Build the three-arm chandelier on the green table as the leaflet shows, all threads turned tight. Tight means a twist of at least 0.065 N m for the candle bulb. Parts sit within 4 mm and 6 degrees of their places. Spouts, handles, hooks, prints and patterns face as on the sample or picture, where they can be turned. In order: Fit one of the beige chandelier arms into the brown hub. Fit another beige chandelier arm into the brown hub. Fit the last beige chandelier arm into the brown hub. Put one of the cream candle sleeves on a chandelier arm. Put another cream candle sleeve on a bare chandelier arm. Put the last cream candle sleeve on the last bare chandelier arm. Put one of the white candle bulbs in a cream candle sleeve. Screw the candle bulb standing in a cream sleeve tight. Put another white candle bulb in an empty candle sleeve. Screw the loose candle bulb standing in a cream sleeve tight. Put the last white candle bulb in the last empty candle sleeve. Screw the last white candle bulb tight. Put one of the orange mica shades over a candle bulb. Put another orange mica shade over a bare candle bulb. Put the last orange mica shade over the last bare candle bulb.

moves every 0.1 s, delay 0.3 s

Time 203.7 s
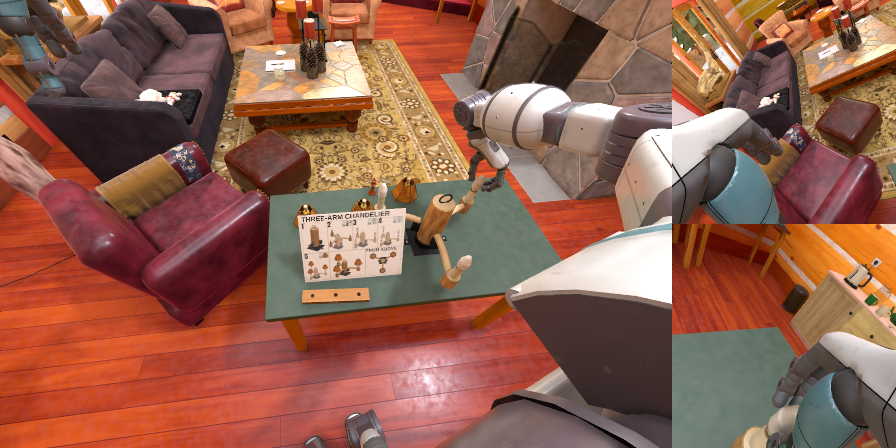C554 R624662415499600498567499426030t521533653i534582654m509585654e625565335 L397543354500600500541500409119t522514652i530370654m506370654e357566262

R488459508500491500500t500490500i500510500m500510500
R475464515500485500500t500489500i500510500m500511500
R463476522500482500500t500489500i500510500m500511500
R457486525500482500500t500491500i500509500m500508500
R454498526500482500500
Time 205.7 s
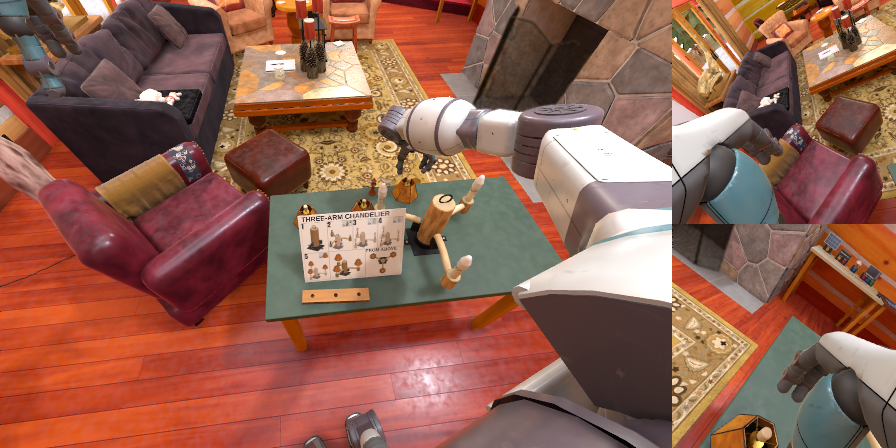C554 R573678445501600500598499522072t521512653i534604655m509604655e596576348 L397543354500600500541501409119t522514652i530370654m506370654e357566262

R500501500
hold
hold
hold
R500507499
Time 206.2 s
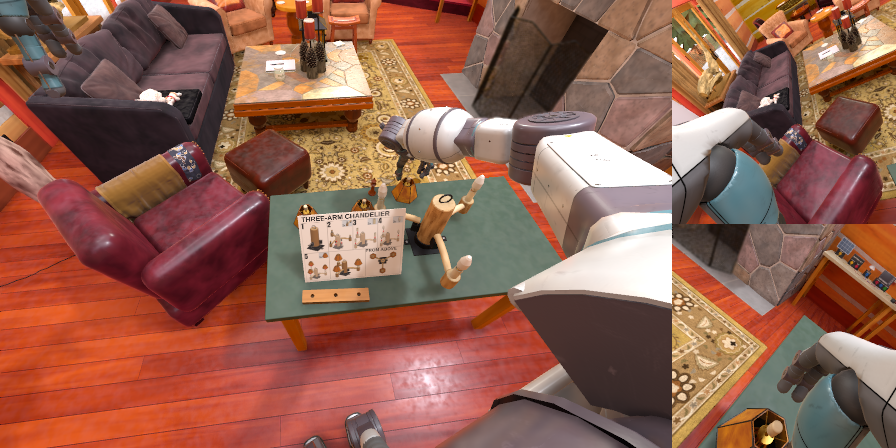C554 R573683445500600501597500526072t521512653i534604655m509604655e596577348 L397543354500600500541500409119t522514652i530370654m506370654e357566262

R500514499501500500500t501502500i500498500m500498500
R500519499t501506500i500495500m500495500
R500518500t500509500i500492500m500491500
R500516500t500505500i500495500m500495500
R500513499t500504500i500495500m500495500
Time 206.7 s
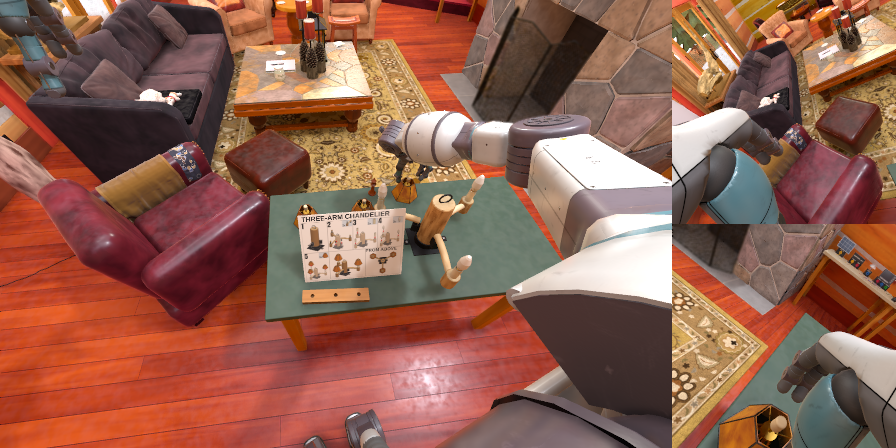C554 R573687445500600501597500526070t521513653i534603655m509603655e595579348 L397543354500600500541500409119t522514652i530370654m506370654e357566262

R500508499t500503500i500495500m500496500
Rt500503500
Rt500501500i500499500m500499500
Rt500507499i499498499m500498499
Rt501512498i499496499m500495498
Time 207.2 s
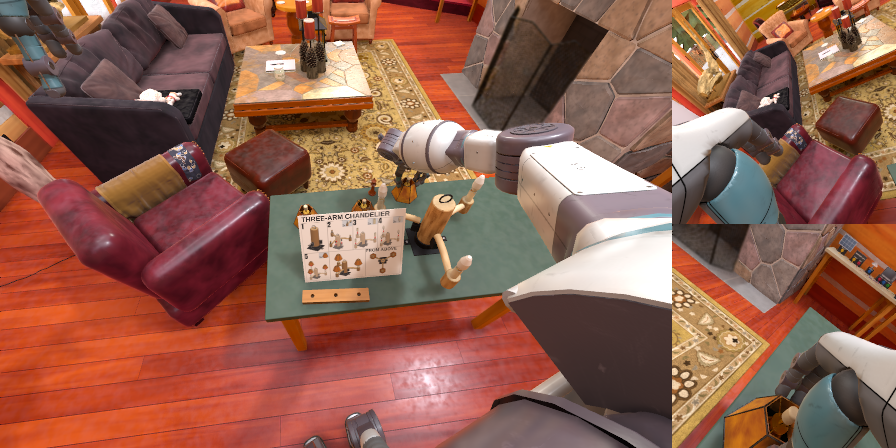C554 R573693445500600502597500526054t521520653i534594655m509594655e591583348 L397543354500600500541501409119t522514652i530370654m506370654e357566262

Rt501513498i499495499
Rt501513499i500493500m500493499
hold
Ri500493499
hold
R500499500t501512498i499494499
R500491500500502500500t501511498
R500480501500505500500
R501469500500509500500t500512498
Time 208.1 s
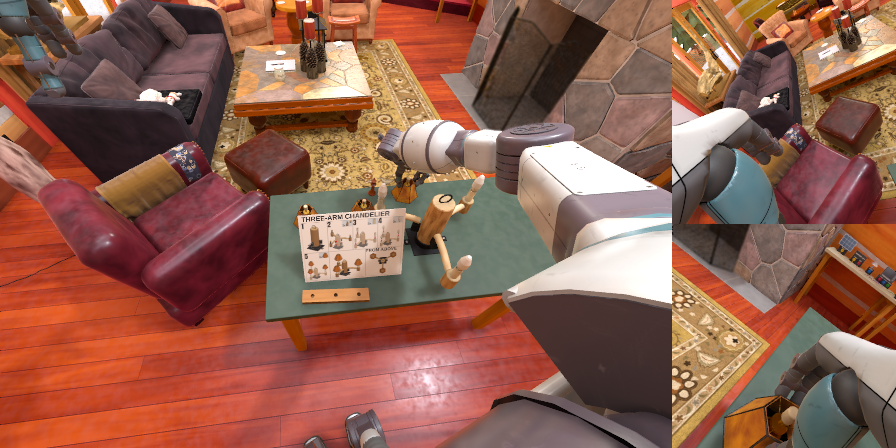C554 R573693445500600502597500525051t522522653i534593655m509593655e591583347 L397543354500600500541500409119t522514652i530370654m506370654e357566262

R502462498499512500500t500513498
R505454497499515500500e508477505
R508449496499517500500t501513498
R510447494499518500500
R514448491499519500500
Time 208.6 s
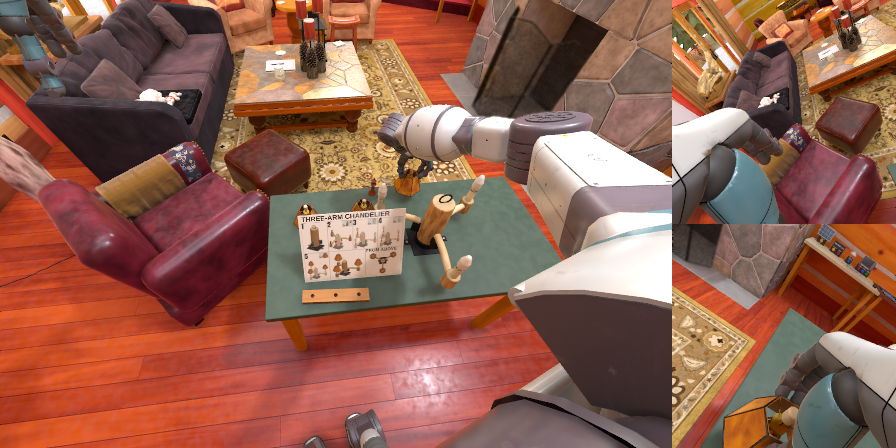C554 R574676444500600502600500508051t521521653i534593655m509593655e596575349 L397543354500600500541500409119t522514652i530370654m506370654e357566262

R518450489499519500500
R523452487498518500500
R528456484498518500500
R531460482499519500500
R536464479499519500500
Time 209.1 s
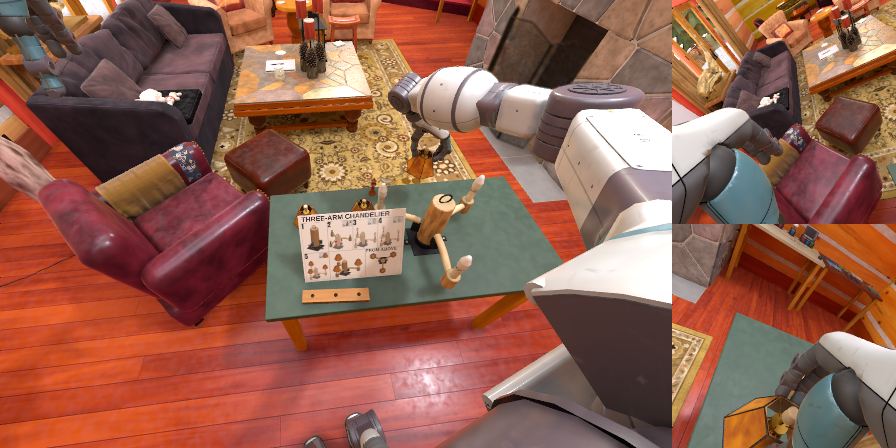C554 R583649439500600502597500474051t521522653i534593655m509593655e605563348 L397543354500600500541500409119t522514652i530370654m506370654e357566262

R539469477499518501500
R543476475499519501500
R545483474499519500500
R546491473498518500500
R544499473498517500500
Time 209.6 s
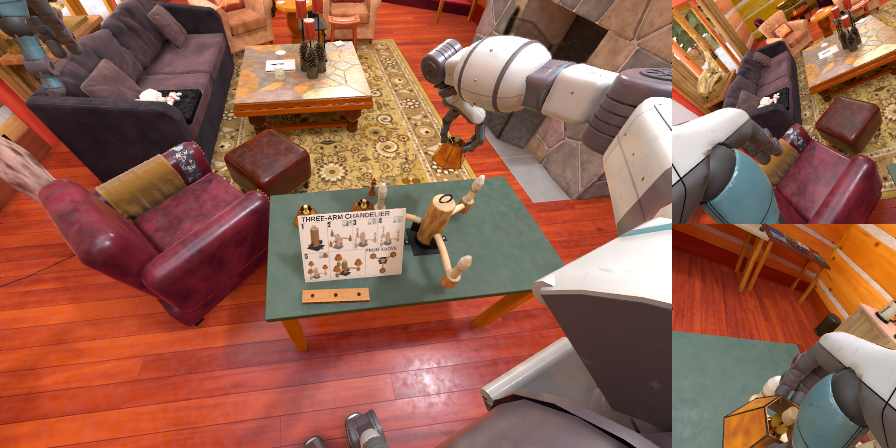C554 R602631427499600502582502443051t521522653i534593655m509593655e620556340 L397543354500600500541500409119t522514652i530370654m506370654e357566262

R537510478499516500500
R527517484500513500500
R514520492500508500500
R505517498
R500511500
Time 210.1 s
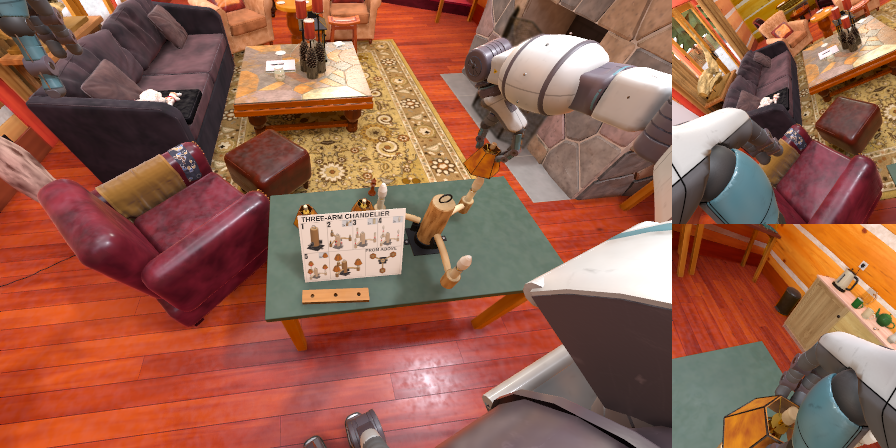C554 R622633415499600501562501421051t521522653i534593655m509593655e632555331 L397543354500600500541501409119t522514652i530370654m506370654e356566262

hold
hold
hold
hold
hold
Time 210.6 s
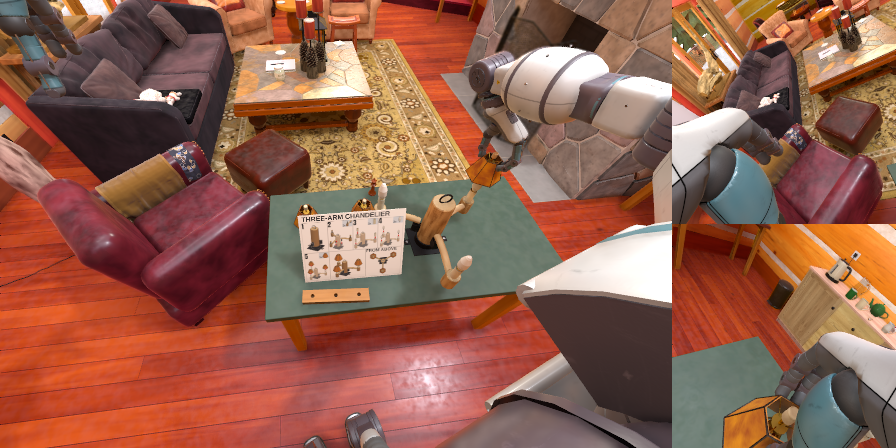C554 R624638414499600501559501420051t521522653i534593655m509593655e632556331 L397543354500600500541500409119t522514652i530370654m506370654e357566262

R499500500
R498500500
hold
hold
hold
R503506501498500501500
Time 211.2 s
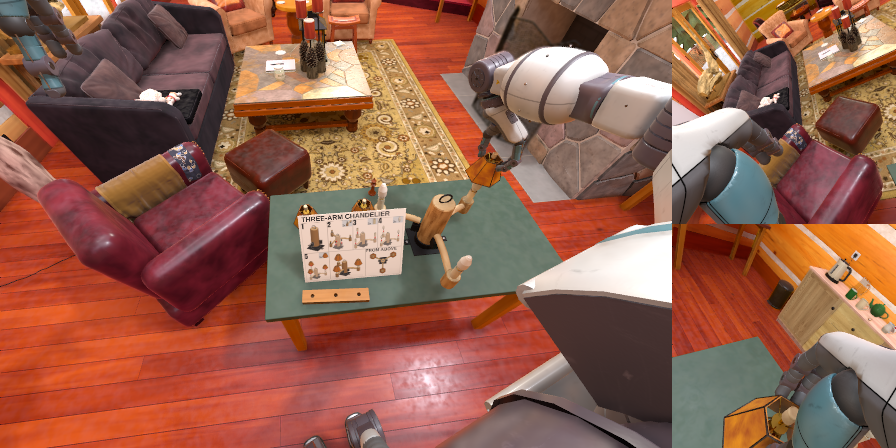C554 R623638414499600501559501420051t521522653i534593655m509593655e632557331 L397543354500600500541500409119t522514652i530370654m506370654e357566262

R504512501497499502500
R503515501497499502500
R502513500
R500512500
R499512499
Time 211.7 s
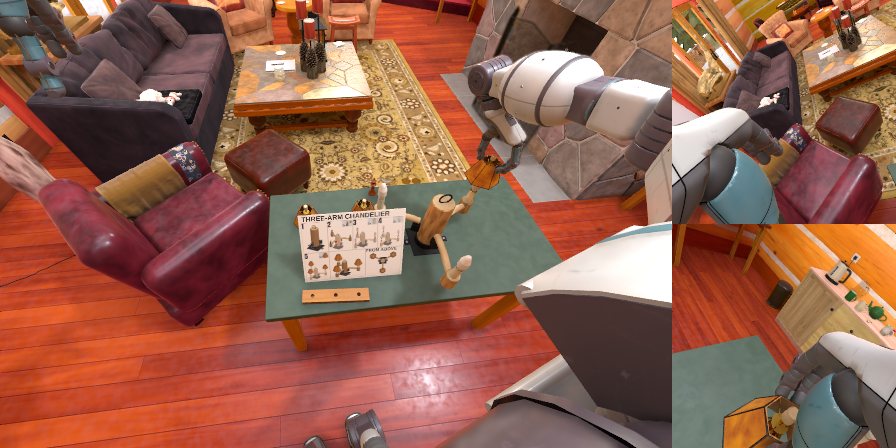C554 R624641414498600498560500420051t521522653i534593655m509593655e630558332 L397543354500600500541500409119t522514652i530370654m506370654e357566262

R499512499
R500512500
R500515500
R500515500
R500514500
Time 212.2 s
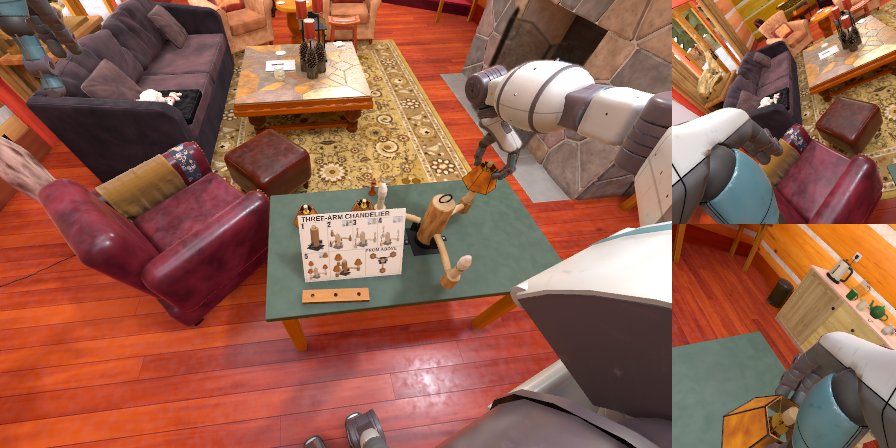C554 R624647415497600498560500420051t521522653i534593655m509593655e628561333 L397543354500600500541501409119t522514652i530370654m506370654e357566262

R500513500
R500509500
hold
hold
hold
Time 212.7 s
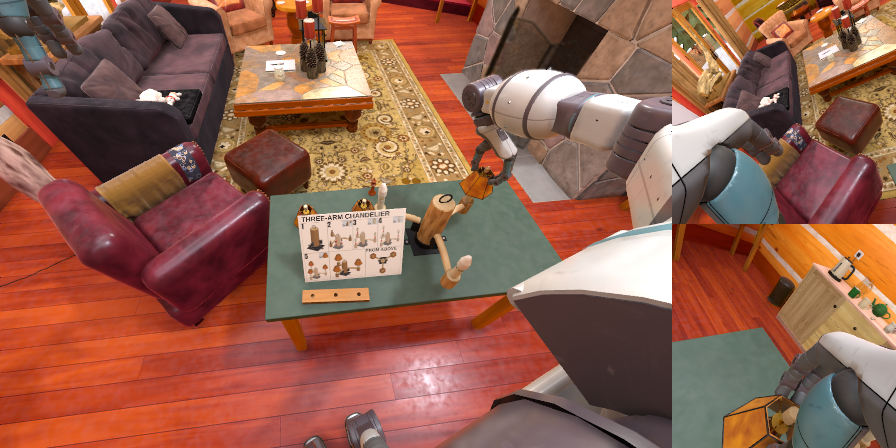C554 R624653415497600498560500420051t521521653i534593655m509593655e627563334 L397543354500600500541501409119t522514652i530370654m506370654e357566262

R498502499
R497500498t501510499i500495499m499495499
R497500498t500503500i500498500m500498500
Rt499500500i500501500m500501500
Rt499500500
Rt499499500i500501500m500501500
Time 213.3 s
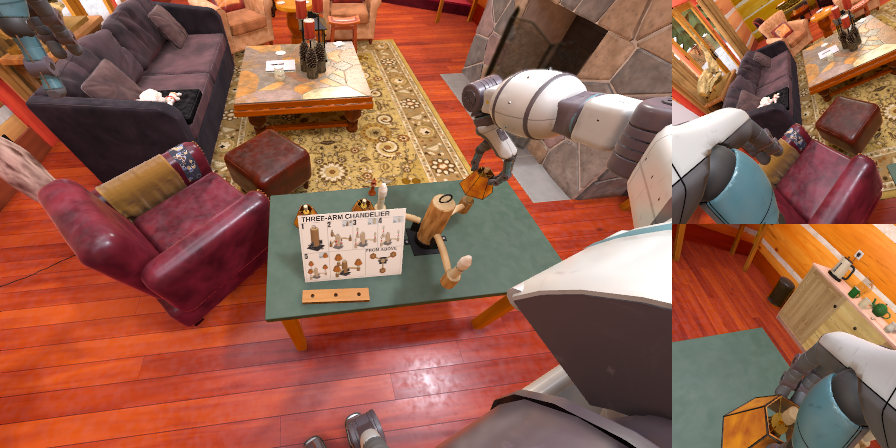C554 R624652414497600498560500420051t522521653i534593654m509593655e627563333 L397544354500600500541500409119t522514652i530370654m506370654e357566262

Ri500501500m500501500
Rt499499500i500502500m500502500
Rt499497500i499504500m500504500
Rt499496500m500503500
Rt500497500i500502500
R500498500t500499500m500501500
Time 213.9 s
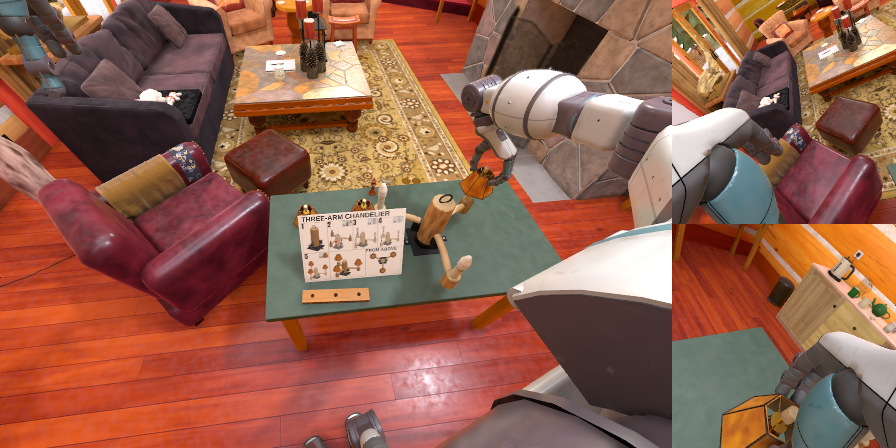C554 R623652414497600498560500420057t522519653i534596655m509596655e627563333 L397543354500600500541500409119t522514652i530370654m506370654e357566262

R500490501t500499500i500503500m500503500
R500480502t500499500i500502500m500502500
R497468503500496500500t500497500i500504500m500505500
R490461506500491500500t500497500i500504500e505482499
R475465512500486500500i500503500
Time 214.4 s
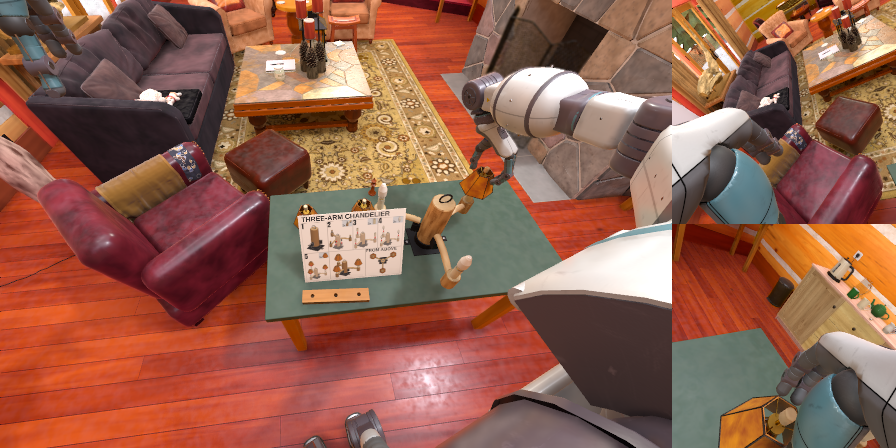C554 R623648414497600498560500420065t521515653i533600655m510600655e628561333 L397543354500600500541500409119t522514652i530370654m506370654e357566262

R460474517500482499500
R451486519500480499500t500499500
R448491519500479500500
R447495516500479500500
R447498513501480500500
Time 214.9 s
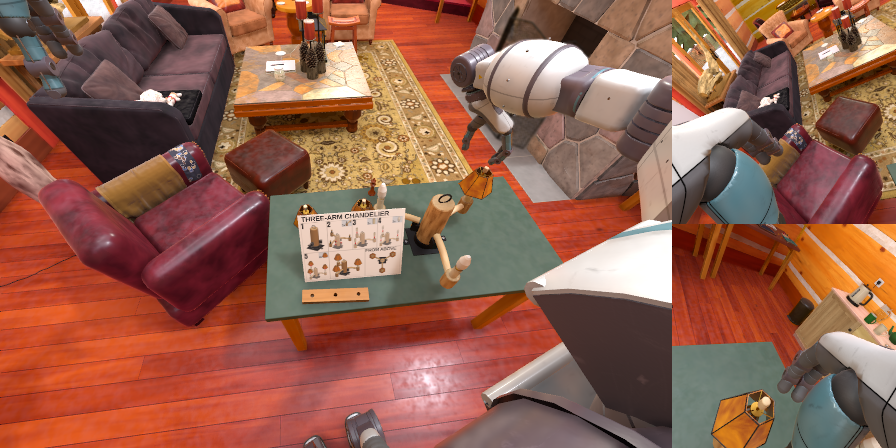C554 R611633420498600498577500436071t521513653i534604655m510604655e627556335 L397544355500600500541500409119t522514652i530370654m506370654e356566262

R447503509501480500500
R446506506501479500500
R446509502501479500500
R446512499501480500500
R447517495500480500500
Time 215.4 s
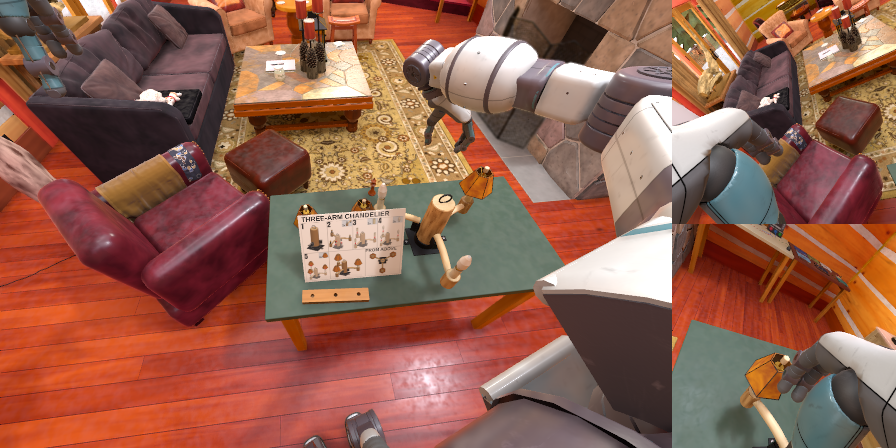C554 R580632427500600498597499474071t521512653i534604655m510604655e614557344 L397543354500600500541500409119t522514652i530370654m506370654e357566262

R449520493500480501500
R452523490501480501500
R454526488501479501500
R457531486501479501500
R461535487501480501500
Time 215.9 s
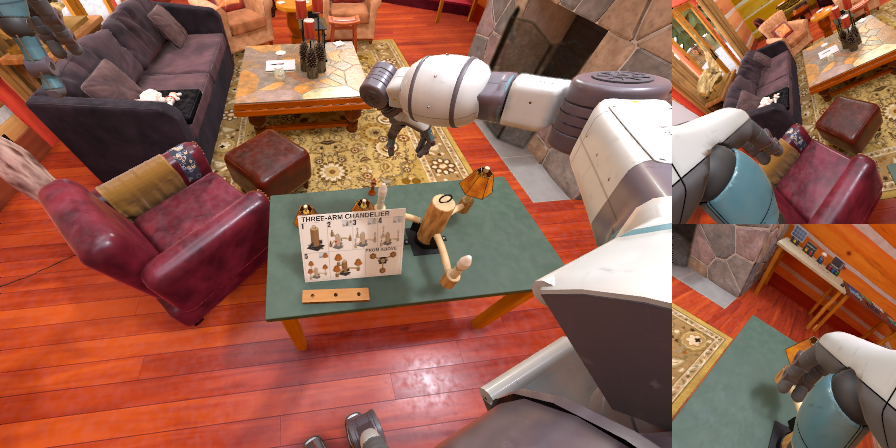C554 R554640425501600498600499508071t521512653i534604655m510604655e607560348 L397544354500600500541500409119t522514652i530370654m506370654e357566262

R466540487501480501500e489512503
R471544488500480501500
R478546490500481501500
R484545493501482501500
R491539496501485501500
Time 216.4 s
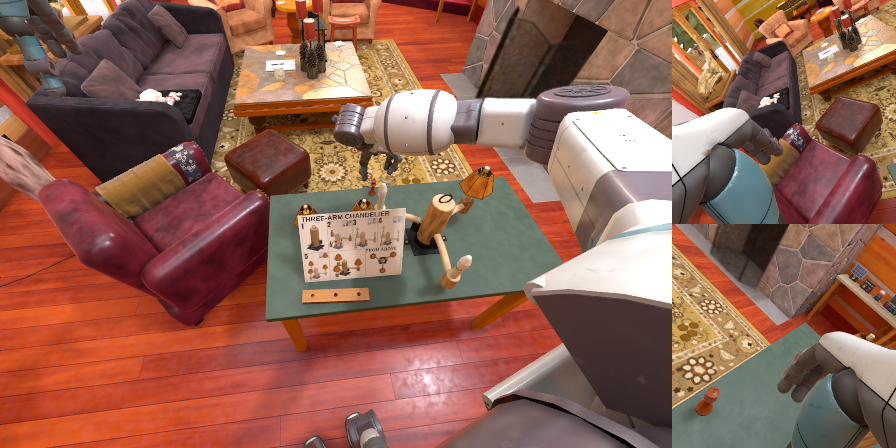C554 R532661417502600500587499549071t521512653i534604655m510604655e599568350 L397544354500600500541500409119t522514652i530370654m506370654e357566262

R497532498501488501500
R500525500501492501500
R501519500501495501500
R501510500
hold
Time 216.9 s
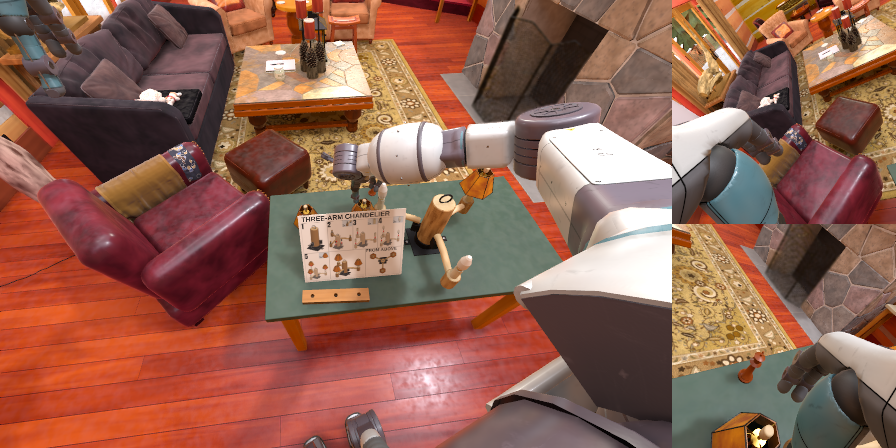C554 R526680415501600500572499569071t521512653i534604655m510604655e596575348 L397543354500600500541501409119t522514652i530370654m506370654e357566262

hold
R501500500
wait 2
R500507500
R500515500t500502500i500498500m499498500
R500519499t500505500i500495500m499494500
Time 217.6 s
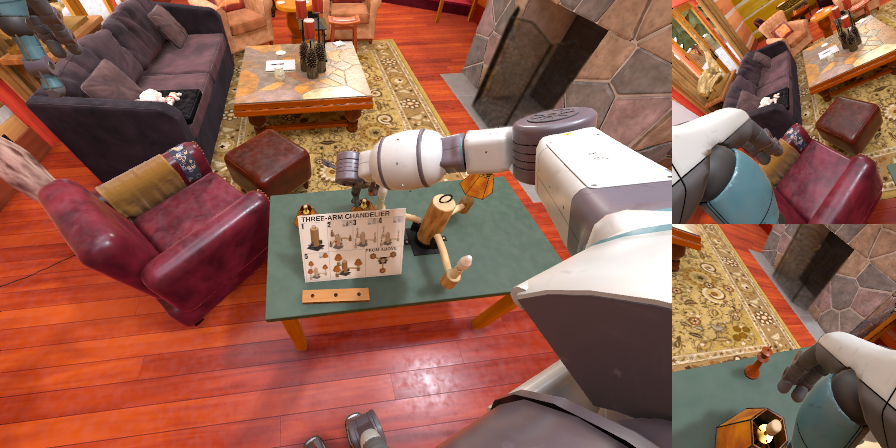C554 R527683415500600501571499571071t521512653i534604655m510604655e597576348 L397543354500600500541500409119t522514652i530370654m506370654e357566262

R500518500t500509500i500492500m500491500
R500516500t500505500i500495500m500495500
R501513500t500504500i500495500m500495500
R500507500t500503500i500495500m500496500
Rt500503500i500496500
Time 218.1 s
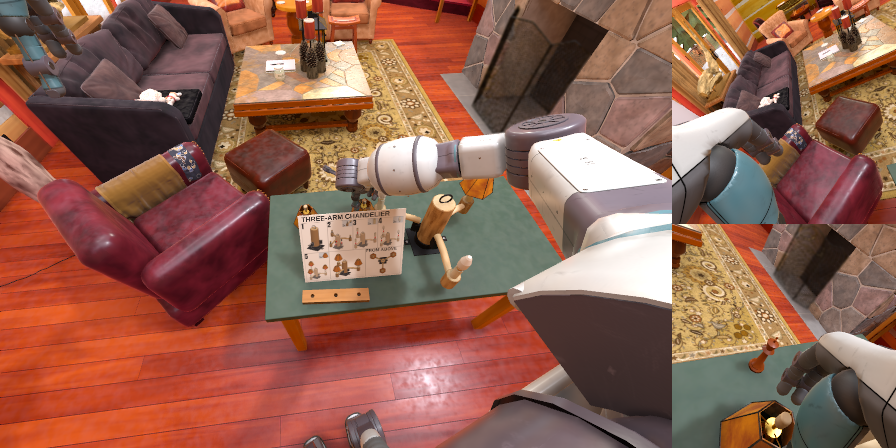C554 R526690415500600501571499571061t521517653i534599655m509598655e594580347 L397543354500600500541500409119t522514652i530370654m506370654e357566262

Rt500501500i500499500
Rt500507499i500498500m500497499
Rt501512498i500496499m500495498
Rt501513498i500495499m500494498
Rt501513498i499493499m500492498
hold
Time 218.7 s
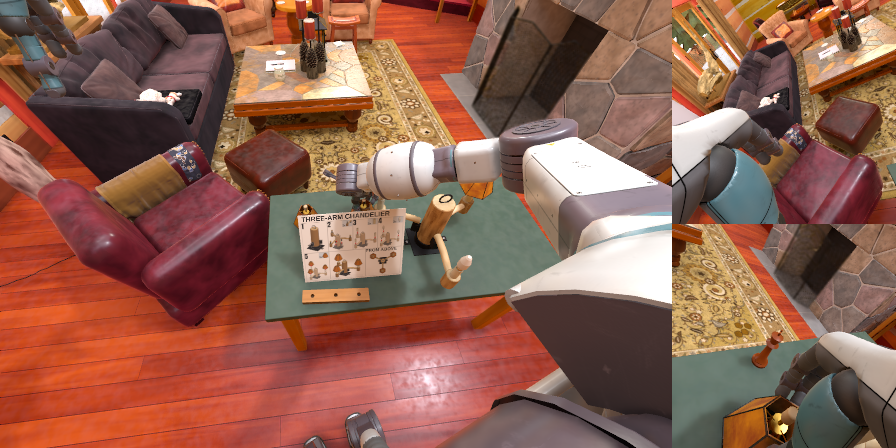C554 R527693415500600501571499571051t522522653i534593654m509593654e593581347 L397543354500600500541500409119t522514652i530370654m506370654e357566262

hold
R494494504
R488487509
R481477514
R480470515499501500500
R486459511499505500500
R494449505500510500500
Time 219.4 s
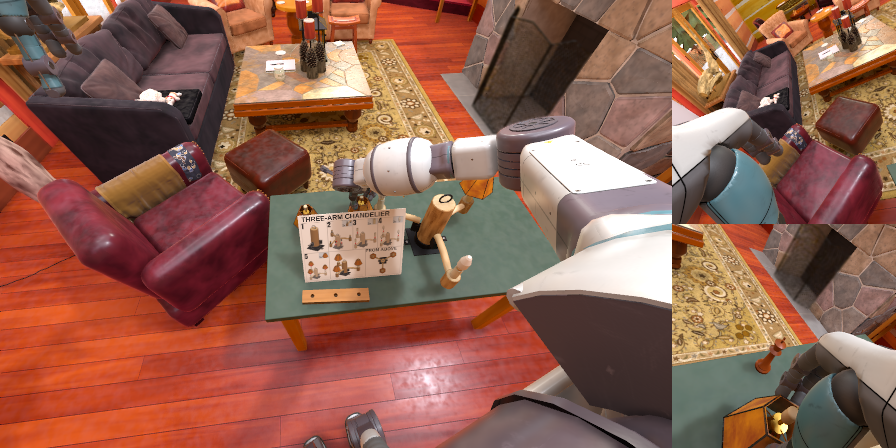C554 R522688418500600501571499571051t522521653i533593655m509593654e590580349 L397543354500600500541501409119t522514652i530370654m506370654e357566262

R499445501500512500500
R501445499500512499500
R503445498499511499500
R503445497499511499500
R506445496499512499500
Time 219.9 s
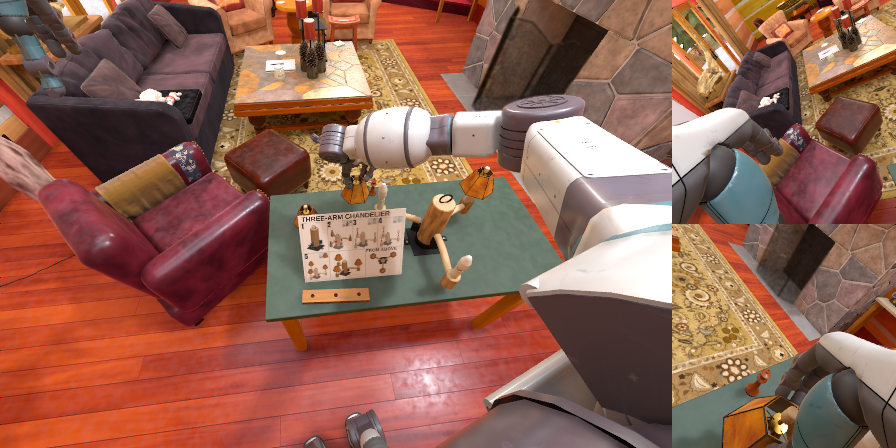C554 R518662421500600501581499558051t522521653i533593655m509593654e590570352 L397543354500600500541500409119t522514652i530370654m506370654e357566262

R509446493499512499500
R513447490499512499500e511475501
R516449487499512499500e513465501
R524456482500512499500e519457498
R530468476499511499500e523457494
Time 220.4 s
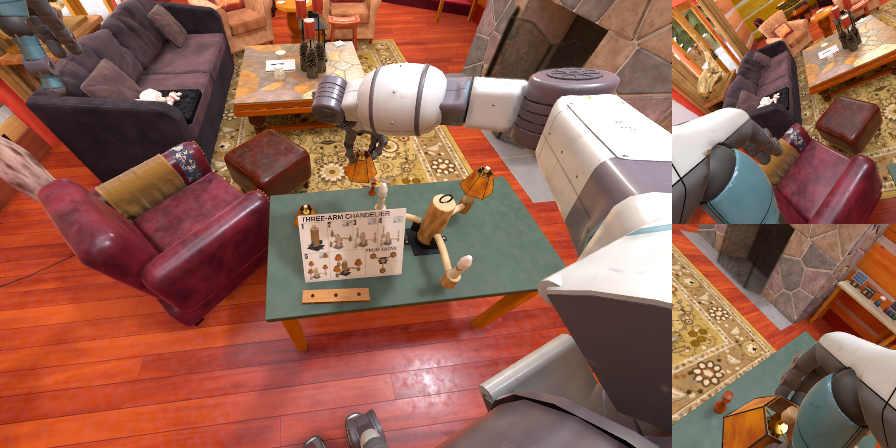C554 R522636418501600501591499542051t522521653i533593655m509592654e593562353 L397543354500600500541500409119t522514652i530370654m506370654e357566262

R533495474499511499500e521467492
R530521477499511499500e514479494
R520535484499510499500e504495498
R510535493499508500500
R503528498499505500500
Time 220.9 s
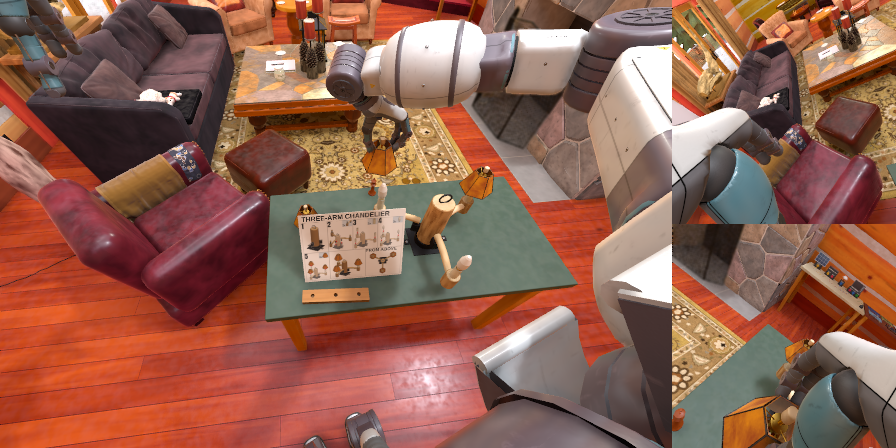C554 R537624406502600501598498520051t522521653i533593655m509592654e605541351 L397543354500600501541501409119t522514652i530370654m506370654e357566262

R501521499
R500511499
hold
hold
hold
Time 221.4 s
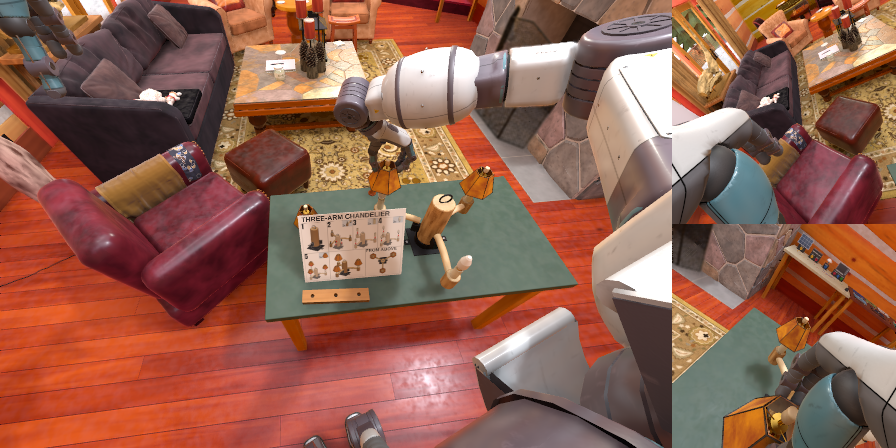C554 R540638404502600500599498512051t522521653i533593655m509592654e603545351 L397544354500600500541500409119t522514652i530370654m506370654e357566262

R500507501500500499500
R501513501499499499500
R501515500
R500513499
R500512499
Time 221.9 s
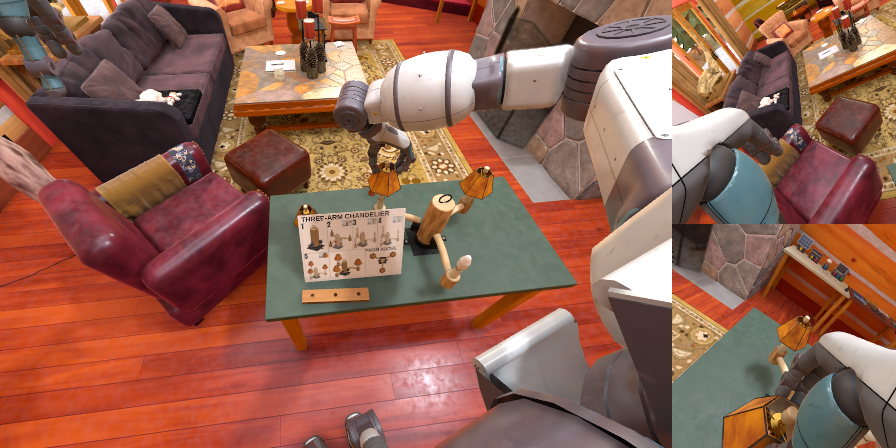C554 R540640404503600499599497512051t522521653i533593655m509592654e602546352 L397544354500600500541500409119t522514652i530370654m506370654e357566262

R500512500t500513498i500494499m499493499
R500512500
R500512500
R500514500
R500514501
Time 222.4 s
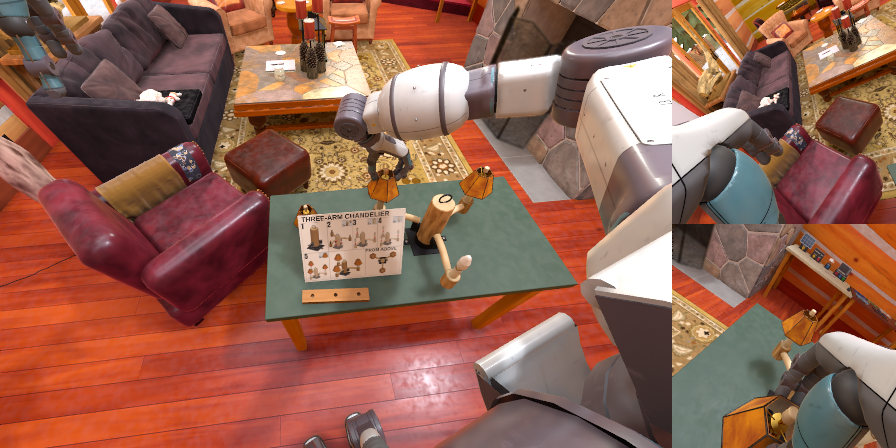C554 R540647404503600499599497513051t521521653i534593654m509592655e601549352 L397543354500600500541501409119t522514652i530370654m506370654e357566262

R500514500
R500512500
R500508500
hold
hold
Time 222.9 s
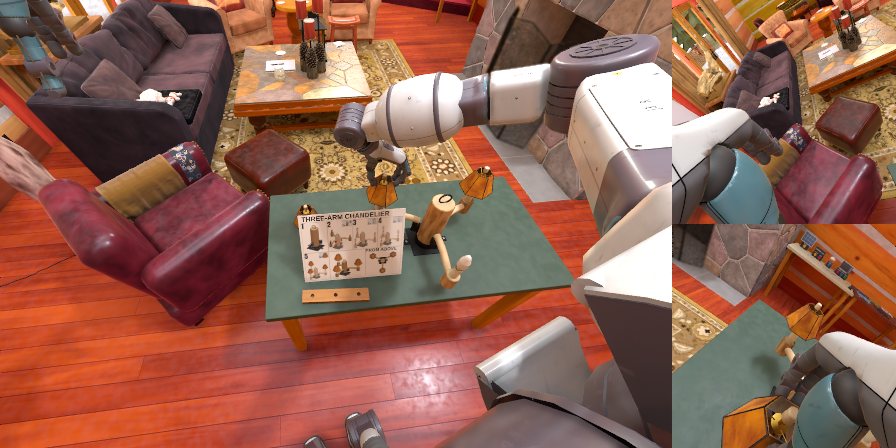C554 R540653404503600499599497513051t521521653i534593654m509592655e600552353 L397544354500600500541500409119t522514652i530370654m506370654e357566262

hold
R502501499
R503499499t500510499i500496500m500495499
R503500499t500503500i500499500m500498500
R503500499t500499500i500501500m500501500
hold
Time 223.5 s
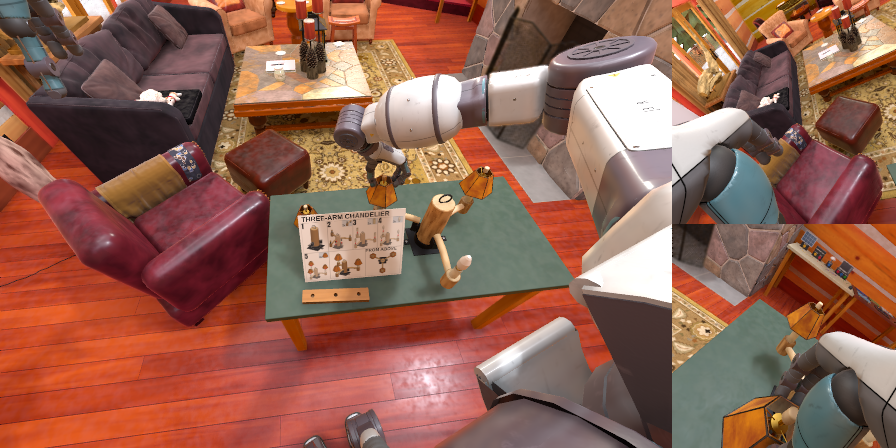C554 R540653404503600499599497513051t521521653i534592654m509592655e600552352 L397544354500600500541500409119t522514652i530370654m506370654e357566262

Ri500501500m500501500
Rt499500500i500502500m500502500
hold
Rt499498500i500504500m500504500
Rt499498500i500503500
hold
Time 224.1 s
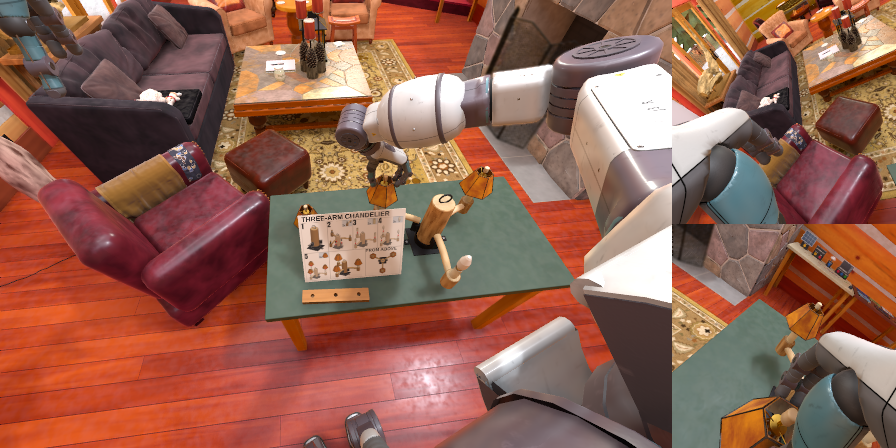C554 R541652404503600499599498513055t522518653i534594654m509594655e601552352 L397544354500600500541500409119t522514652i530370654m506370654e357566262

R500499500t500498500
R499491500t500497500i500503500m500504500
R498481501t500499500i500502500m500502500e502489501
R496468501500498500500t500497500i500505500m500505500e503483501
R490461501500496500500i500505500m500504500
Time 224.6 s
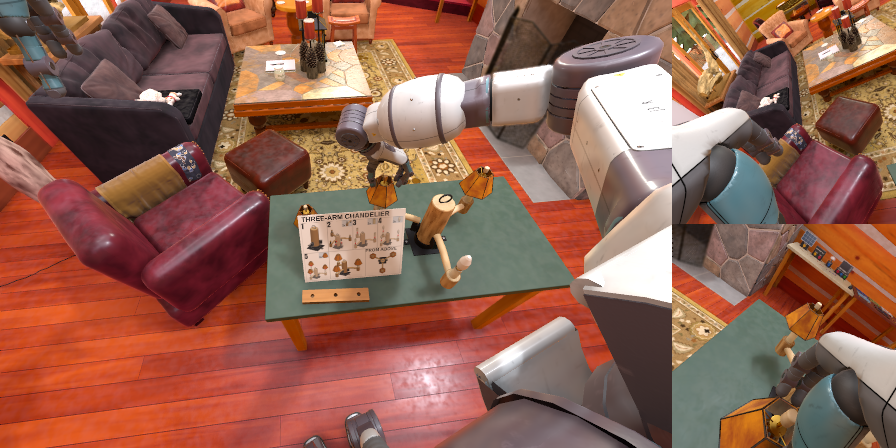C554 R541652404503600499599497513062t521515653i534597654m509598655e601551352 L397544354500600500541500409119t522514652i530370654m506370654e357566262

R476462502500494500500
R461471502500492500500
R452483503500491500500
R447492504500491500500
R446501503500491500500
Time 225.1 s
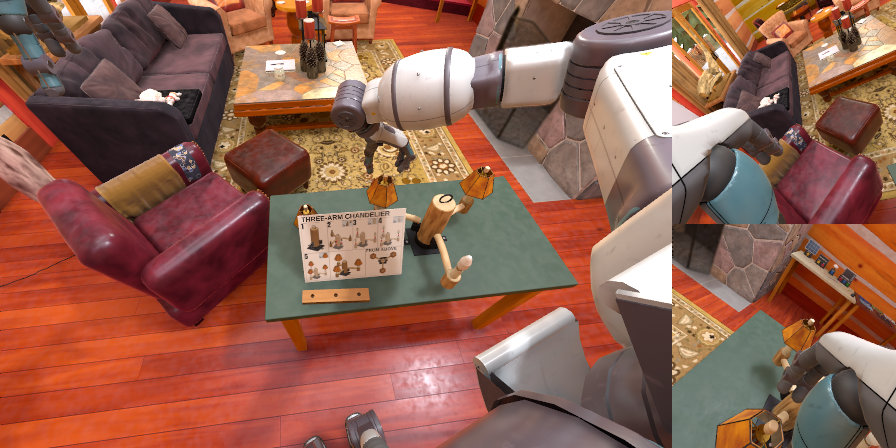C554 R533634404502600500598498520071t521512653i534604654m509604655e598543354 L397543354500600500541501409119t522514652i530370654m506370654e356566262

R447507502500491501500
R450513502500490501500e458505510
R451518502500490501500
R454525502500491501500
R457532501500491501500
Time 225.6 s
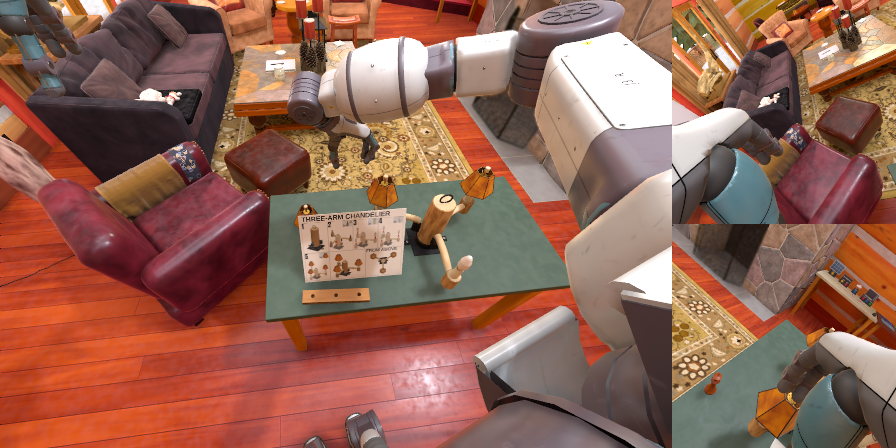C554 R506633406503600500593498536072t521512653i534604654m509604655e577544360 L397543354500600500541500409119t522514652i530370654m506370654e357566262

R461537502501491501500
R466541502501491501500
R473545501501490501500
R478547500501490502500
R484548500501491502500
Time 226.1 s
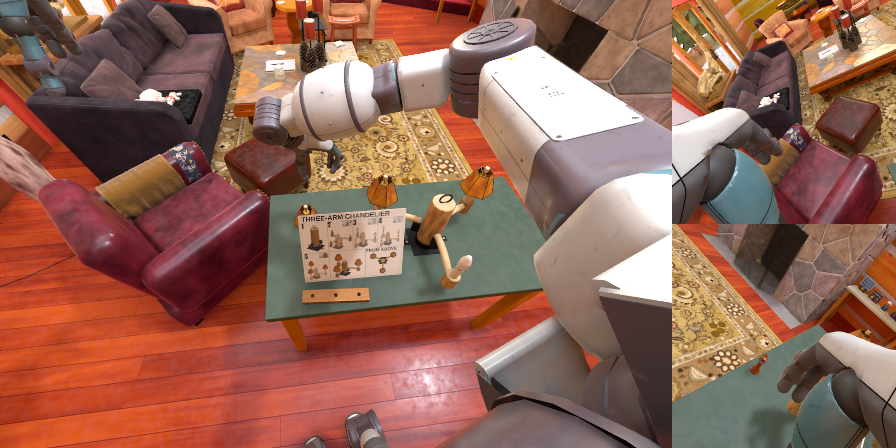C554 R482648407502600500586498551072t521512653i534604654m509604655e556554362 L397543354500600500541500409119t522514652i530370654m506370654e357566262

R490547501501492501500
R495540501501493501500
R498532500500495501500
R500525500500496501500
R500520500
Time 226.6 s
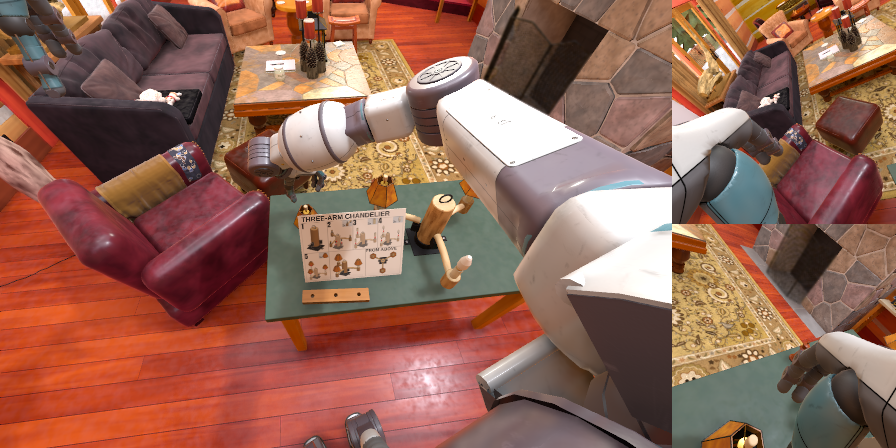C554 R473671408501600500577499564072t521512653i534604654m509604655e546564360 L397543354500600500541501409119t522514652i530370654m506370654e357566262

R500511500
hold
hold
R501500500
hold
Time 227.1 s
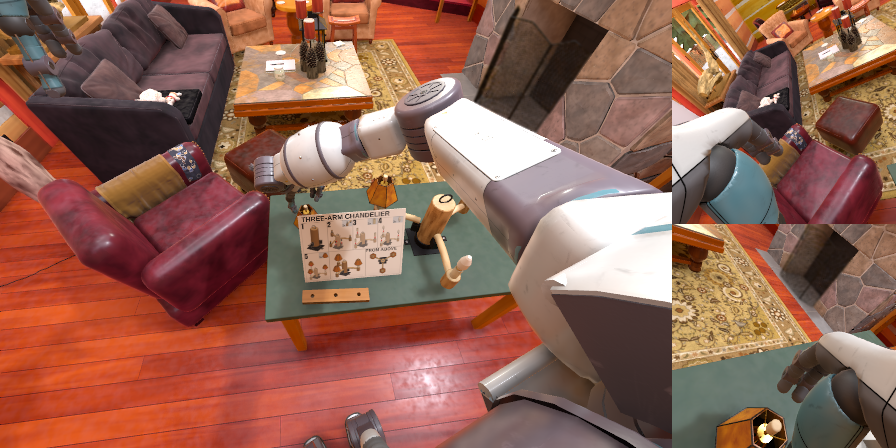C554 R472683408500600500573500569072t521512653i534604654m509604655e544571359 L397543354500600500541501409119t522514652i530370654m506370654e357566262

hold
R500507500
R501514500501499500500t500503500i500498500m500498500
R501519499t500507500i500494500m500495500
R500518500t500510500i500491500m500491500
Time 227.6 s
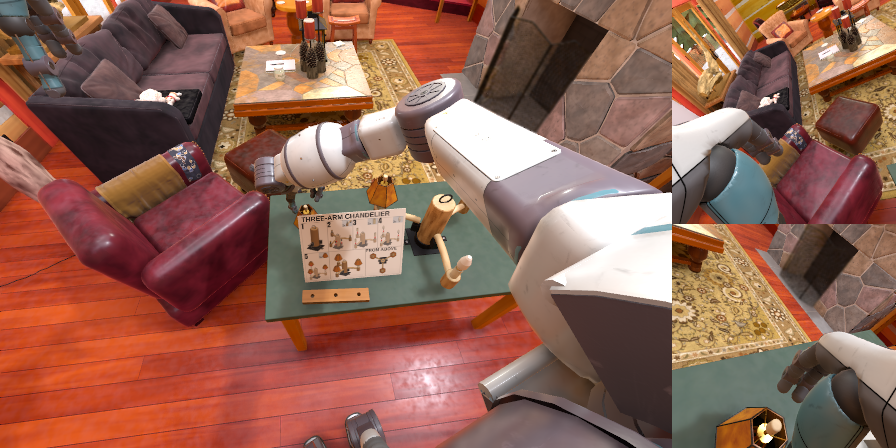C554 R472684408500600500573500568072t521512653i534604654m509604655e544571359 L397543354500600500541501409119t522514652i530370654m506370654e357566262

R500516500t500505500i500495500m500495500
R500513499t500503500i500495500m500495500
R500507500t500503500i500496500m500496500
hold
Rt500502500i499500500m500499500
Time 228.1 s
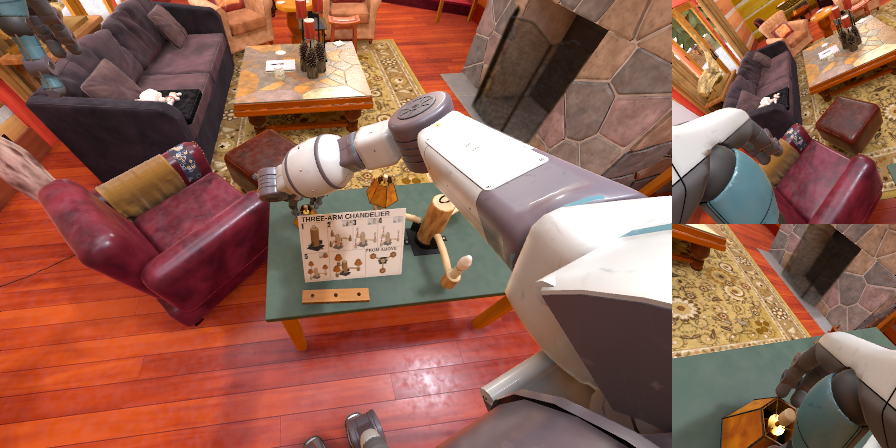C554 R472692408500600501572499569056t521520653i534596654m509596655e542576357 L397543354500600500541500409119t522514652i530370654m506370654e357566262

Rt501507499i499498500m500497499
Rt501512498i499495499m500495498
hold
Rt500513498i500493499m500493498
hold
hold
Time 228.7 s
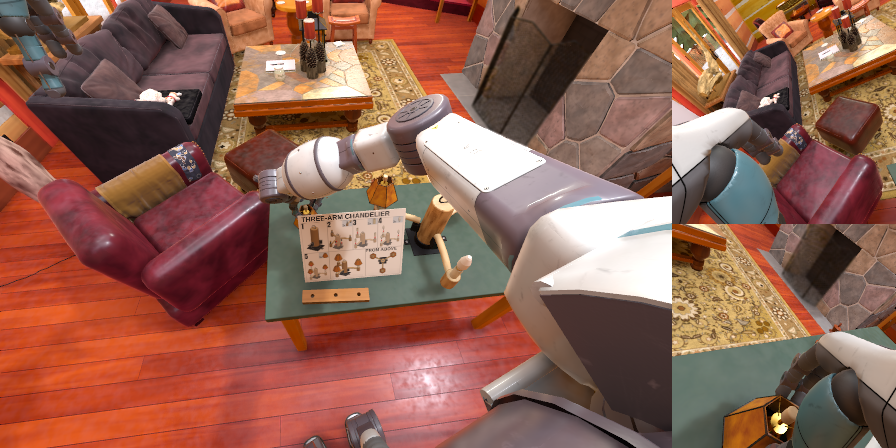C554 R472693408500600501572499569051t522522653i533593654m509593654e541577357 L397543354500600500541500409119t522514652i530370654m506370654e357566262

R500490500500502500500
R500478500500504500500
R501466500500507500500
R504460499499510500500
R508454498499512500500
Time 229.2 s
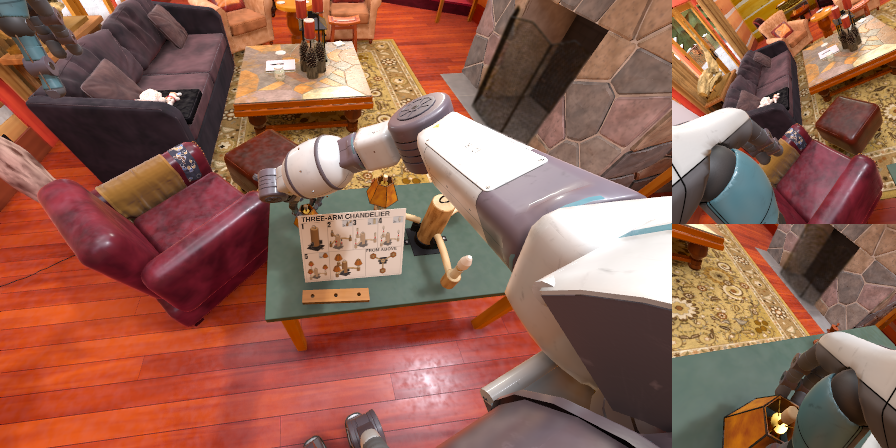C554 R472689408500600501574499567050t521522653i534593654m509593654e543575357 L397543354500600500541500409119t522514652i530370654m506370654e357566262

R512449497499514500500
R517448495499514500500
R523449494499515500500
R528451493499515500500
R532454492499515499500e530475502
